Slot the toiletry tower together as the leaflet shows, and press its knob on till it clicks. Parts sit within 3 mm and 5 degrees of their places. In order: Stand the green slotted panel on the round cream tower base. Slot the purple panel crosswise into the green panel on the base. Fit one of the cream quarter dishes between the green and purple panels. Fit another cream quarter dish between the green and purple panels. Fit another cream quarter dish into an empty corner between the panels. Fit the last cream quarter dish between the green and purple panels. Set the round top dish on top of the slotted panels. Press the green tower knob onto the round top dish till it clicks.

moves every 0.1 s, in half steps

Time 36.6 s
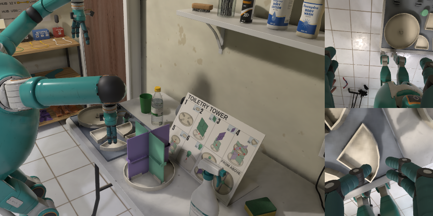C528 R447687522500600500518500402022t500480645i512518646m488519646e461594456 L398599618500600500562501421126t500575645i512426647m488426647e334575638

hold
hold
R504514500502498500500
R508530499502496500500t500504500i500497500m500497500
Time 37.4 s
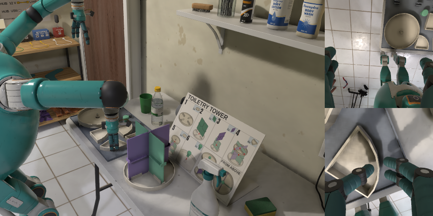C528 R448697522500600500520500402015t500484645i512515646m488516646e463600459 L398599618500600500562501421126t500575645i512426647m488426647e334575638

R500512500t500501500i500499500m500498500
Rt500505498i500496498m500497499
Rt500498501i500500501m500499501
Rt500503499i500497499m500498499
Rt500500501i500499501m500499501
Rt500503501i500496501m500497501
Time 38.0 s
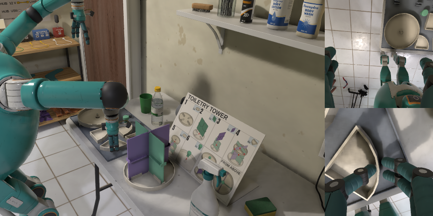C528 R448698522500600500520500402007t500488644i512512646m488513646e463601459 L398599618500600500562500421126t500575645i512426647m488426647e334575638

Ri500497501
Rt500504500i500495500m500496500
Rt500505500i500494500m500494500
R500498500t500505500
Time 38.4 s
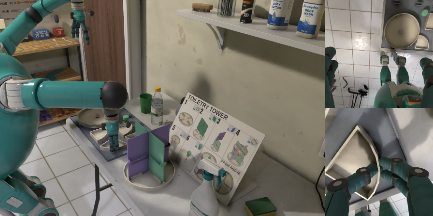C528 R448698522500600500520501402001t500491645i512508647m488509647e463601459 L398599618500600500562500421126t500575645i512426647m488426647e334575638

R500490500t500499500i500499500m500495500
R500480500t500510495i500491495m500493496
R500462500t500522487i500482490m500484491
R498450500t500532478i500475485m500477486
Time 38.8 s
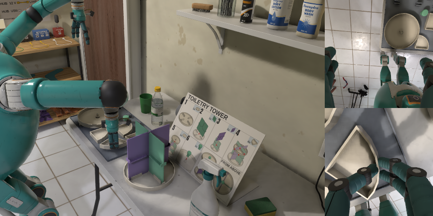C528 R448695522500600501520501402000t500491645i512506647m488506646e462598457 L398599618500600500562500421126t500575645i512426647m488426647e334575638

R498452502
R500464500i500475485e495476490
R500480500
Rt500529480
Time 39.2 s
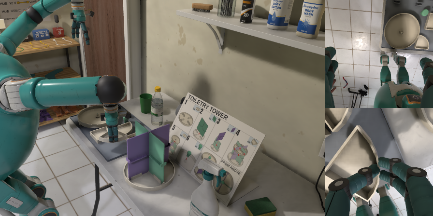C528 R448686522500600501520501402000t500493644i512506646m488506646e461594455 L398600618500600500562501421126t500575645i512426647m488426647e335576638

hold
hold
hold
hold
R503492492
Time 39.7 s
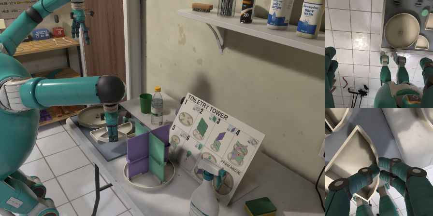C528 R448686522500600500520500402000t500493644i512506646m488506646e461594456 L398599618500600500562501421126t500575645i512426647m488426647e335575638

R504484480500502500500
R507468461
R510454447500504500500
R513438435500506500500
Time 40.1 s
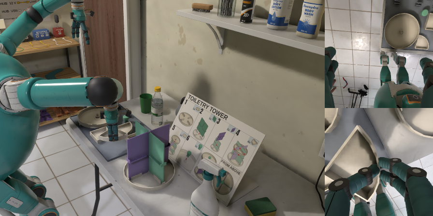C528 R449679514500600500518500402000t500493644i512506646m488506646e457591445 L398599618500600500562500421126t500575645i512426647m488426647e335575638

R514428429500506502500
R518422428500506502500
R520420430498506500500
R522420432498506500500
